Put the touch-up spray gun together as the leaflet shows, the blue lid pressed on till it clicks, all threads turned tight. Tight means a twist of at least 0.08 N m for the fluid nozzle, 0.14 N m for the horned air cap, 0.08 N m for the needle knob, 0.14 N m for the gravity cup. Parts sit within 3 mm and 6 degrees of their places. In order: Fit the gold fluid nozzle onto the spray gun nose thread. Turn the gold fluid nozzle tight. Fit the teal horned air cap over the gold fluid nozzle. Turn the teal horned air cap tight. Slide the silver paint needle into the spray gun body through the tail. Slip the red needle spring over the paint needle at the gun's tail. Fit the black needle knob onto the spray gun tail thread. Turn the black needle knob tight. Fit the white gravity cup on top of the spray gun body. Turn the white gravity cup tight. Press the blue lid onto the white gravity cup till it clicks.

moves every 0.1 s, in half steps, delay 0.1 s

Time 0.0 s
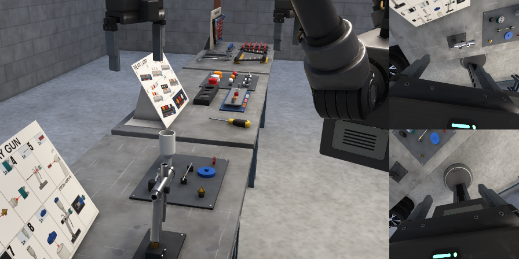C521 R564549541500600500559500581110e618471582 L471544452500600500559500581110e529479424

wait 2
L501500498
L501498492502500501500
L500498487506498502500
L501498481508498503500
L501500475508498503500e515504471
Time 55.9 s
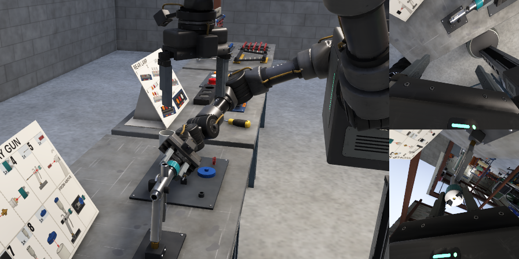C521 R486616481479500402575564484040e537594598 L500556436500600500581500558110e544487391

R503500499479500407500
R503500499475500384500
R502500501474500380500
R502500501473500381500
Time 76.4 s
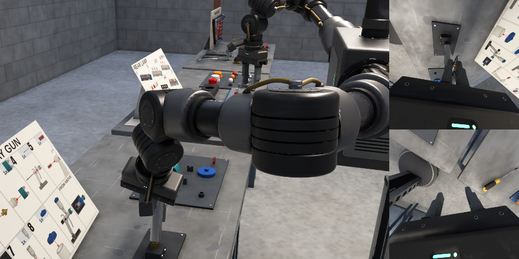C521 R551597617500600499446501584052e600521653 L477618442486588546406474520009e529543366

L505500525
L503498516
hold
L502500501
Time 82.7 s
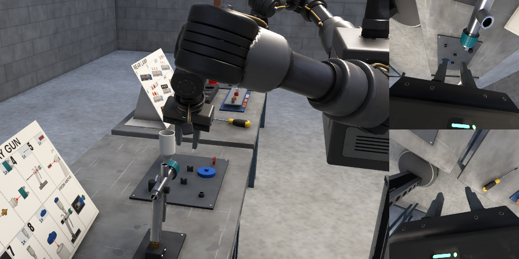C521 R551597617500600499446501584052e600521653 L498604495498590543403488521030e504525405

L528554608501500496500e453524617
L528556608500500496500
L526556608500500496500
L526556608500500496500
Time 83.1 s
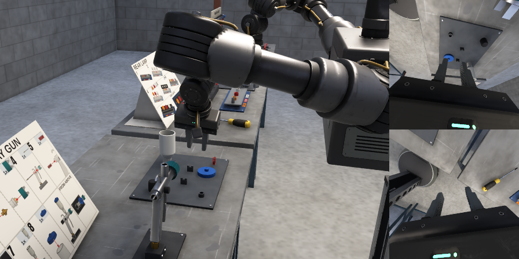C521 R551597617500600499446501584052e600521653 L504616518502591542403492521030e495531431

L526558608500500496500
L526558608501500496500e496542616
L524556607501498496500e504544615
L525556605500498496500
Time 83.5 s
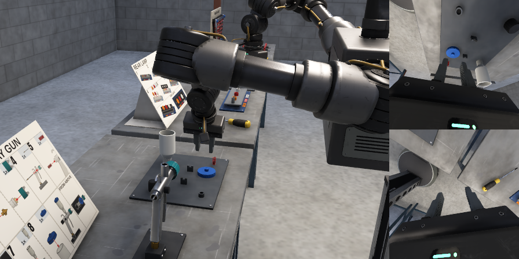C521 R551597617500600499446501584052e600521653 L510628541505591542402496521030e494541456

L525556605500500496500
L523554600
L517544585501500498500
L515536569501500498500
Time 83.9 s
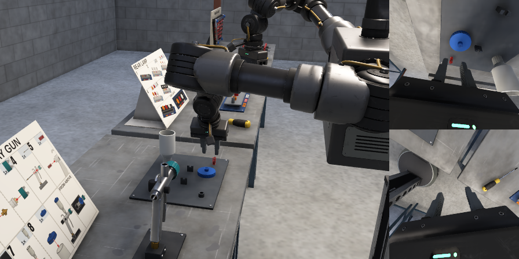C521 R551597617500600499446501584052e600521653 L515639562508591541402499521030e499551477

L509524546501500498500
L505516527
L500506511
hold
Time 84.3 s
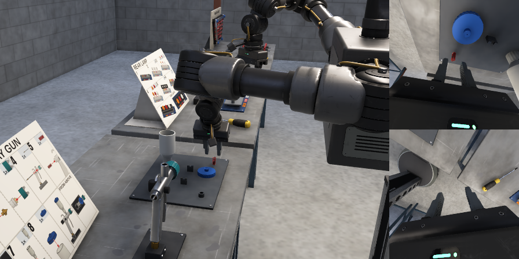C521 R551597617500600499446501584052e600521653 L517643569509591541402500521030e502555484

hold
L503506503
L504516508
L506526513
L505532515
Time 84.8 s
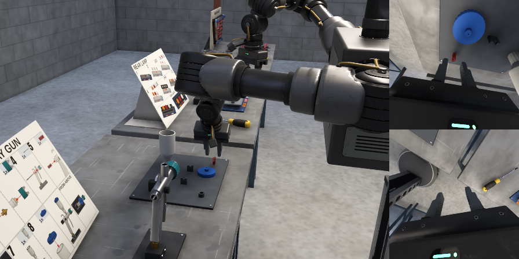C521 R551597617500600499446501584052e600521653 L517645570509591541402500521030e503558486

L503528514
L503518510
L501508503
hold
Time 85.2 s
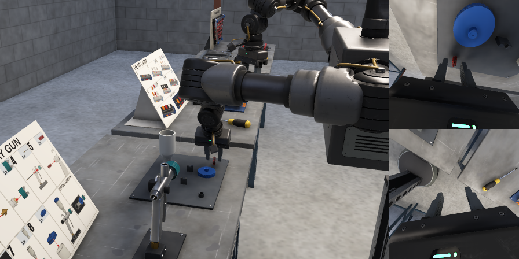C521 R551597617500600499446501584052e600521653 L518650573509591541402500521030e504561488

hold
L500500500500500500470
hold
hold
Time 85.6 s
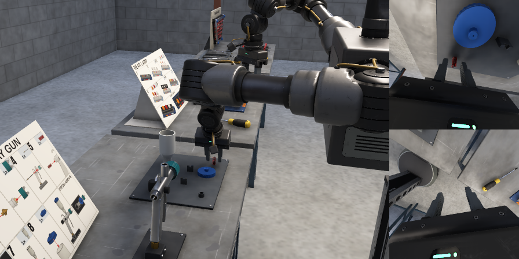C521 R551597617500600499446501584052e600521653 L518651573509591542402500521028e504561488

hold
hold
hold
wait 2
L500492500
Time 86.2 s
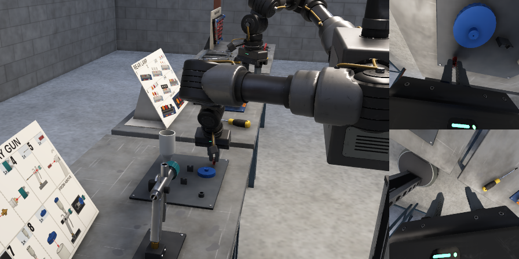C521 R551597617500600499446501584052e600521653 L518651573509591542402500521010e504561488

L500480500
L499464497
L499452497
L499448487503496499500
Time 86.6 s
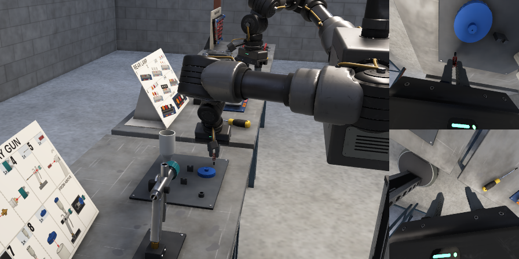C521 R551597617500600499446501584052e600521653 L518644572509590542402500521010e503556487

L496448471505490498500
L493452444513484494500
L491456422518478492500e456486388
L487460402521472489500
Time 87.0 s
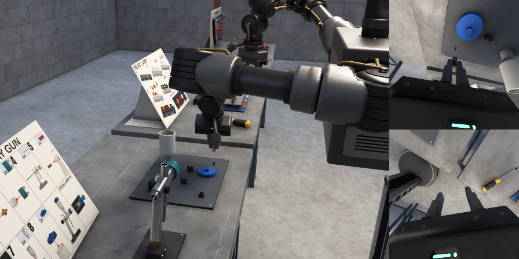C521 R551597617500600499446501584052e600521653 L517634562506586550401502510010e497552471

R501498498502500501500 L485460390525470486500
L486462388527470484500
L487464386527470484500
L486464388528472483500e512526323
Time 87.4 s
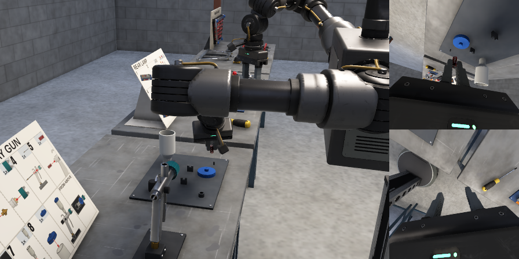C521 R551597617500600500446500584052e600521653 L513625538502575566401512488010e491556435

L486464388526472482500
L486462388527474480500
L486462388528476481500
L485462386529476479500
